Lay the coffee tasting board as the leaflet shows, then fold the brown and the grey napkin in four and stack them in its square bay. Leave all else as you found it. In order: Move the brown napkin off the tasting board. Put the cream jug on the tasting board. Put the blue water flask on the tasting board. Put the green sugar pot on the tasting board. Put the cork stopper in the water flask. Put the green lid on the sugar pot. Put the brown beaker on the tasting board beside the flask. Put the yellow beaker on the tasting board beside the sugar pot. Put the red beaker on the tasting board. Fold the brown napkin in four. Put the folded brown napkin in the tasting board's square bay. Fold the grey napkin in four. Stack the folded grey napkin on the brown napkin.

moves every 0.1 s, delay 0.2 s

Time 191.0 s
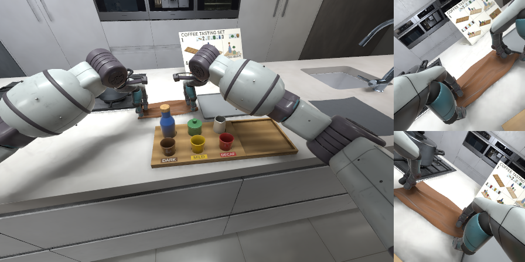C542 R491598406501600500470501596030t521533653i530583655m506583654e593573320 L437598393500600500505500400030t521468653i530417655m506417654e360574287 E500542

R500514502 L500516500
R500507501 L500507499
L500506499500499500500i500499500
L500505500
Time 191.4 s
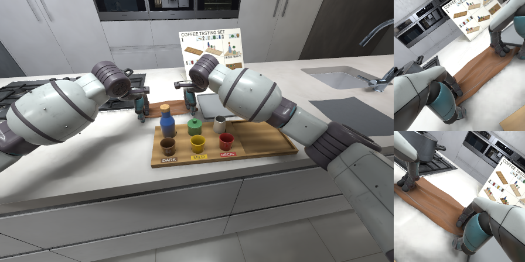C542 R491604407499600501470499596030t521533653i530583654m506583654e592577319 L437605394500600500505500400029t521467653i530417655m506417654e360578285 E500542

R500505501 L500505501
hold
R500504501 L500504501
R500504501499500499500 Lm500499501
Ri499501500
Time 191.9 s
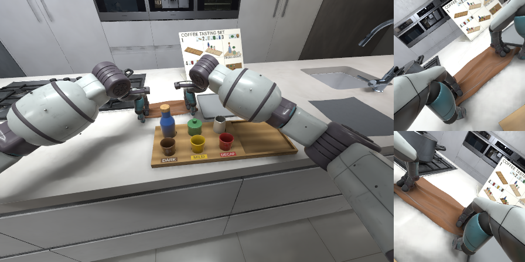C542 R491604407499600501470499596030t521533653i530583654m506583654e592577319 L437605394500600500506500400029t521467653i530417655m506417654e360578285 E500542

hold
hold
Rt500504500i500497500m500497500 Lt500497500i500504500m500503500
Rt500505500i501496500m500495500 Lt500495500i500506500m500505500
hold
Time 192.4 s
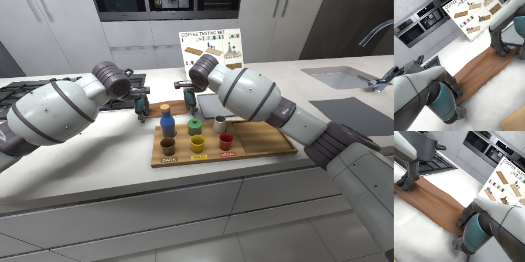C542 R491604407500600500470500596030t521533653i529583654m506583654e592577319 L437605394500600501506501400029t521467653i530417655m506417654e360578285 E500542

Rt500506500i500496500m500495500 Lt500494500i500506500m500505500
Rt500506499i500496500m500495500 Lt500494500i500506500m500505500
Rt500507499i500496500m500495500 Lt500494500i500506500
Rt500507499i500496500m500495500 Lt500492499i500506499m500505500
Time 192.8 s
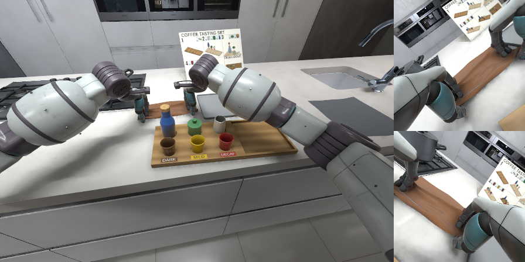C542 R491604407500600500470500595023t521535654i530578654m506577654e592577319 L437605394500600500506500400021t521465654i530424655m506423654e360578286 E500542

R500504501t500505500i500496500m500495500 L500505501t500491499i500506500m500505500
Rt500504500i500496500m500495500 L500505501499500501500t500491499i500506500m500505500
Rt500504500i500496500m500495500 L500504501t501492499i500505500m500505500
Rt500505500i500496500m500495500 Lt501492499i500506499m500505500
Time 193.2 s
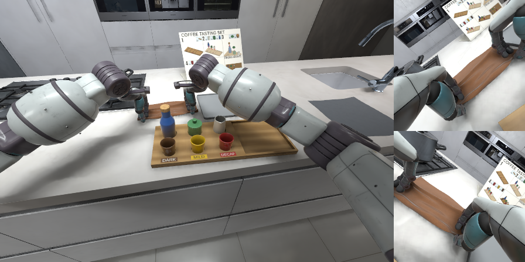C542 R491604407500600500470500596011t521541653i530574654m506572654e592577319 L437605393500600500506500400011t521461654i530431655m506428654e361578286 E500542

Rt500505500i500496500m500495500 L500504500t500494500i500506499m500505500
Rt500506500i500496500m500495500 Lt500494500m500505500
R500504501499500500500t500508499i500496500m500495500 Lt500496499m500505500
Rt500508499i500496500m500496500 L499505501t500492498i499506498m500502499
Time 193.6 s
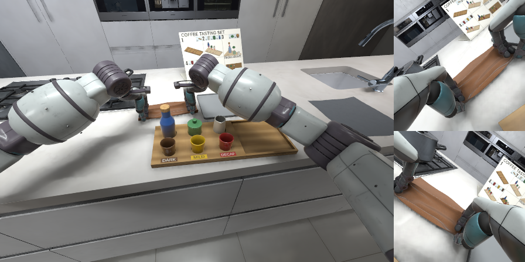C542 R491604407500600500470500595003t521544654i530569654m506565655e592577319 L437605393499600499506499400000t521454654i530436655m506435655e361578286 E500542

Rt500509499i500495500 Lt502481494i499513495m500506497
Rt500507499i500495500 Lt503471489i499519492m501508496
Rt501510497i500496498m500497498 Lt503468487i499521491m501509496
Rt502521493i499489495m501493496 L500505501t503469487m501508496
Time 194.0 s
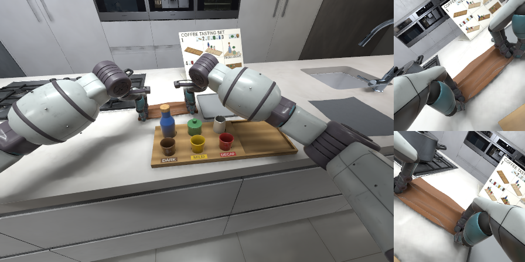C542 R491604407500600499470501595000t521546655i530565655m506562655e592577319 L437605393499600499506499400000t522453654i530437655m506438654e361578286 E500542

Rt503531488i499483492m501490495 Li494518492
Rt503534486i499480491m501489494 L500504500499500500500i499520491
Rm501490495
L499504501
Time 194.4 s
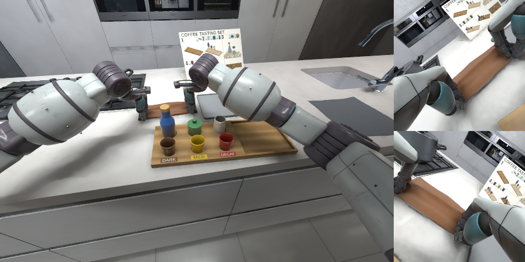C542 R491604407500600499470501595000t522548654i531565655m506561654e592577319 L437605393499600499506499400000t519452653i528438655m506439654e361578286 E500542

hold
Ri503480492
hold
R501504501
R501503501 L499503501
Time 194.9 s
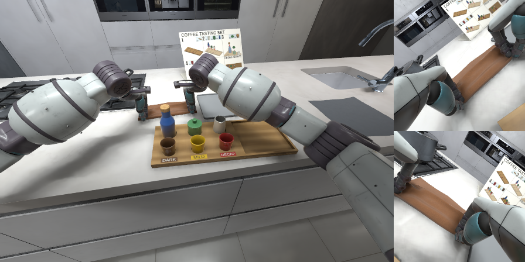C542 R491604407500600499470501595000t520548654i526565655m506560654e592577319 L437605393500600499506499400000t519452653i528438655m506439654e361578286 E500542

R501494503 L499494504500501499500
R501483506500501500500 L498482508501501499500
R500473510 L497471513
R499469513 L497466516501500500500
R498466517 L497465520
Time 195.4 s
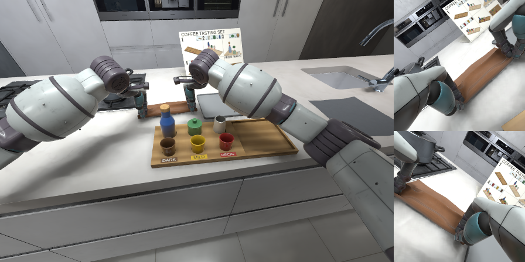C542 R491599408500600499471501596000t520548654i526564655m506560654e591575319 L437601395500600500505499400000t519451653i528438655m506438654e361577286 E500542

R498466521e486475511 L496465524e511482518
R497467523 L495465526e512480519
R497468524 L495466527
R496470526 L495469529
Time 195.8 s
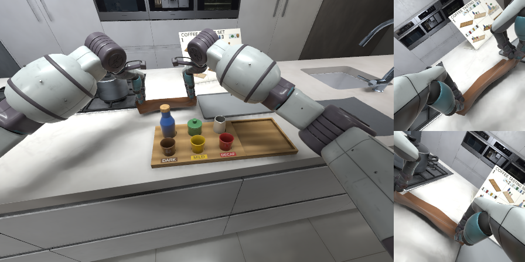C542 R490586415500600499471501596000t520548654i526564655m506560654e586568323 L436587404501600500505500400000t519451653i528438655m506438654e365572293 E500542

R496472528 L495471531
R495477530 L494475533
R496480532 L494479534
R495484534 L494484536
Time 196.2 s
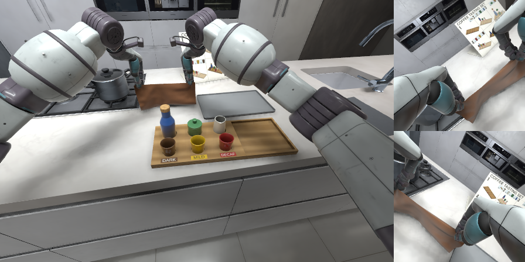C542 R488573427500600498471502596000t520548654i526564655m506560654e575556329 L434573417501600499505499400000t519451653i528438655m506438654e374563304 E500542

R495487534 L494486536e520484517
R496490531 L494490532e518485515
R497492525 L495492526e514487511
R498496515 L497496514e509494507
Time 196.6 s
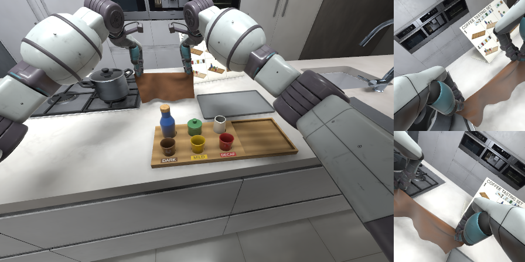C542 R486567439500600498471502596000t520548654i526564655m506560654e565549331 L431567429501600499505499400000t519451653i528438655m506438654e380558309 E500542

L499498505
hold
hold
R501500500
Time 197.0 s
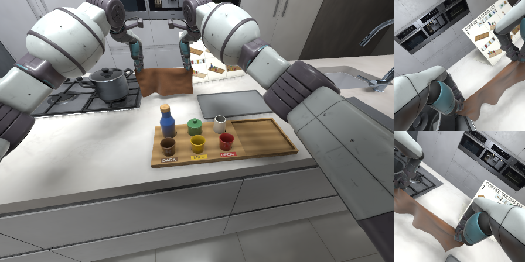C542 R485566444500600499471501596000t520548654i526564655m506560654e558545332 L431566435501600499505499400000t519451653i528438655m506438654e385554313 E500542

hold
hold
L499500500
hold
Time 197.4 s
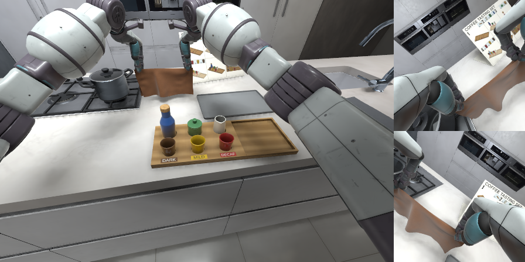C542 R485566444500600499471501596000t520548654i526564655m506560654e558545332 L431566435501600500505500400000t519451653i528438655m506438654e385555313 E500542

hold
hold
hold
hold
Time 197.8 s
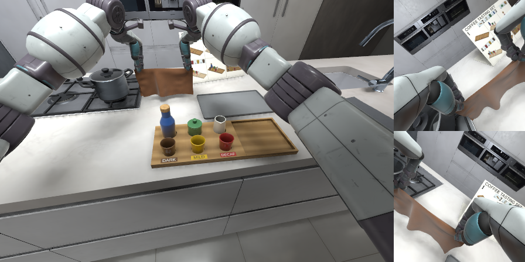C542 R485566444500600499471501596000t520548654i526564655m506560654e558545332 L431566435501600500505500400000t519451653i528438655m506438654e385555313 E500542

hold
hold
hold
hold
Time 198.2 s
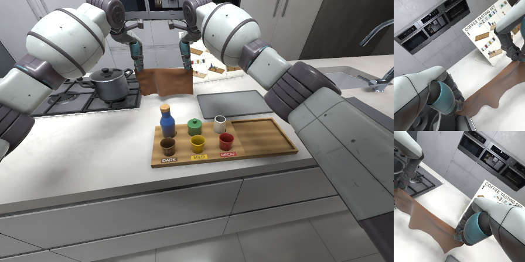C542 R485566444500600499471501596000t520548654i526564655m506560654e558545332 L431566435501600500505500400000t519451653i528438655m506438654e385555313 E500542

hold
hold
hold
hold
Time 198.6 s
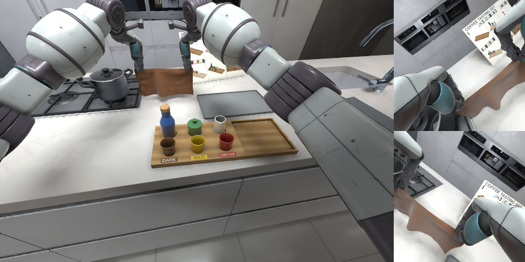C542 R485566444500600499471501596000t520548654i526564655m506560654e558545332 L431566435501600500505500400000t519451653i528438655m506438654e385555313 E500542

hold
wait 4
R502508492 L501509491
R503517483 L503518482
R505526475e531525495 L504526475
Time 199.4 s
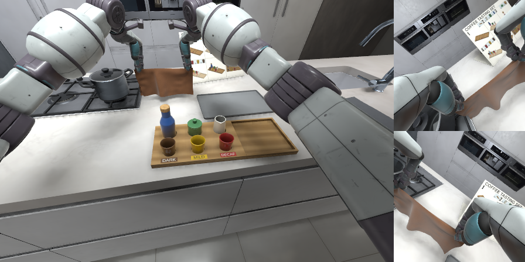C542 R485566444500600499471501596000t520548654i526564655m506560654e558545332 L431566435501600500505500400000t519451653i528438655m506438654e385555313 E500542

R505527472500500500500e533525493 L505526472
R506528470e532526492 L506529470500500500500
R506529470500500500500e529526491 L505530470
R505530470 L505530470
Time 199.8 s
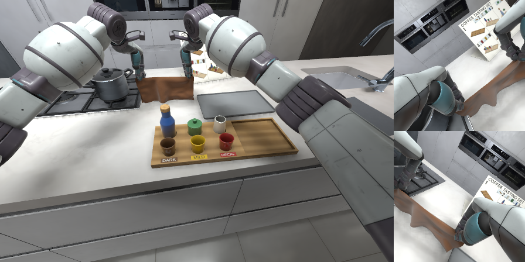C542 R487574436500600500471500596000t520548654i526564655m506560654e569553330 L432574426500600500505500400000t519451653i528438655m506438654e378562307 E500542

R505529470 L505529470499500500500
R505530470 L505530469
R506529470 L506530470
R505529470 L506529470e485512481
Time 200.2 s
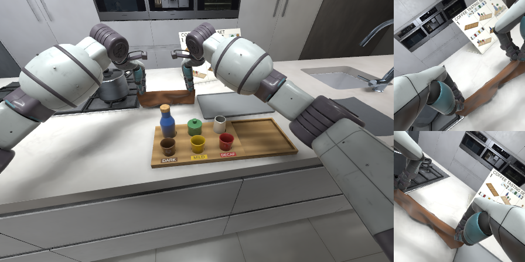C542 R489586424500600501471499596000t520548654i526565655m506560654e581564326 L434586414500600501505501400000t519451653i528438655m506438654e371570299 E500542

R505528471500500500500 L506529471e485511481
R505525474 L504524475
R504520479t505532487e514511492 L503520480i501520491
R502511489t504522491i503488494m500499497 L502511489500500500500t505480492i501511495m500501498
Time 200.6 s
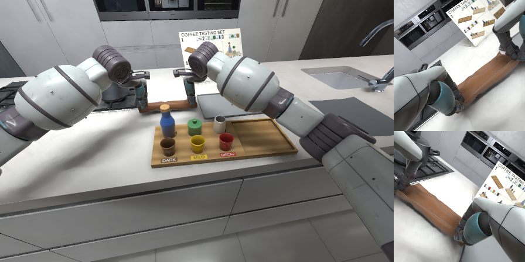C542 R491597412500600501471499596000t520548654i526565655m506560654e589573321 L437598402500600501505501400000t519451653i528438655m506438654e365575291 E500542

Rt502502497i504504499m500512500 Lt503499498i502494500m500489500
R500501500t501488499i503516501m500518500 Lt502512500i501484501m500488500
Rt500484500i502517501m500515500 Lt502516501i501482500m500485501
Rt500484501i501514500m500513501 Lt501515501i500484500m500488501
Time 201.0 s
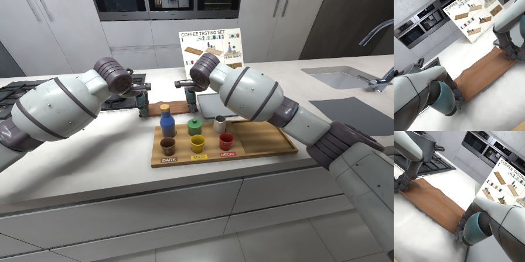C542 R492602407500600501471499596000t521549653i529568654m506566653e593576318 L438603397500600501505501400000t519451652i529434655m506433653e362578288 E500542

R500500500t500493500i501504499m500506500 L500500500t500506500i500494499
Rt500499500m500503501
Ri500499500 Lt500499500i500502500m501500500
R500497500t500497500i500503500m500504500 L500497500t500503500i500498500m500497500
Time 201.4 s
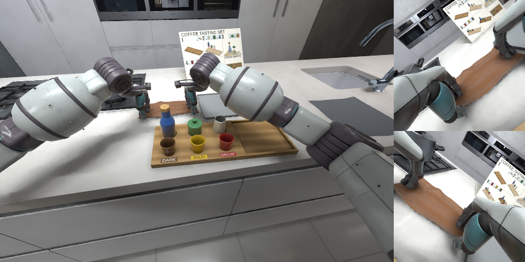C542 R492602407500600501471499596028t521534653i530582654m506581654e593576318 L438603397500600501505501400027t521466653i530417655m506419654e362578288 E500542

R500492500t500494500i500507500m500507500 L500492500t500506500i500494500m500494500
R500484500t500490500i500510500m500510500 L500484500t500509500i500490500m500491500
R500479500t500489500i500511500m500511500 L500479500t500511500i500489500m500489500
R500483500500497499500i500507500 L500483501500503500500i500492500
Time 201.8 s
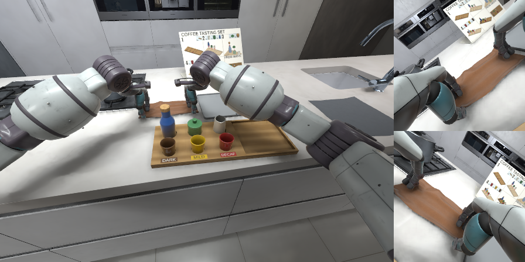C542 R492599407500600501471499596039t521529653i530588654m506588655e593575319 L438600397500600501505501400037t521471653i530413654m506413654e363577288 E500542

R500492501500493499500 L500491504500507500500
R501498501500488500500 L499498507500511500500
R501499502500484501500 L499499509500515500500
R502499502500482500500 L499499509500518500500
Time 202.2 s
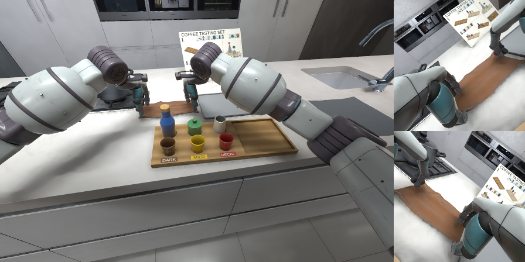C542 R492595407501600501465499594054t521521653i530595654m506595654e593573320 L438595398500600501499501400053t521478653i530405654m506405654e363575289 E500542

R502499501499482500500 L499499510500519500500e498494500
R501499501499481500500 L498499510500518500500
R501499501500481501500 L498499510500518500500
R501500502500481501500e501497501 L498499510500519500500
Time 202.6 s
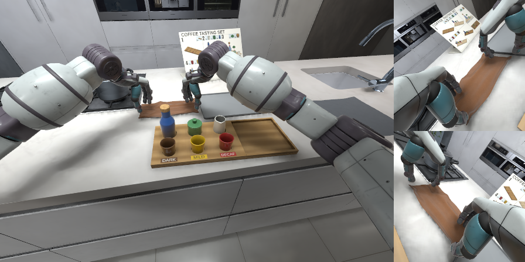C542 R493595407501600501443500582054t521521653i530595654m506595654e595572319 L437595402499600501474501403053t521479653i530405654m506405654e362574289 E500542

R502499502499482501500 L498498511500519499500
R502499502499482500500 L499498510500518499500
R501500501500481500500 L499499510500518500500
R501499501500481500500 L498499510500518500500
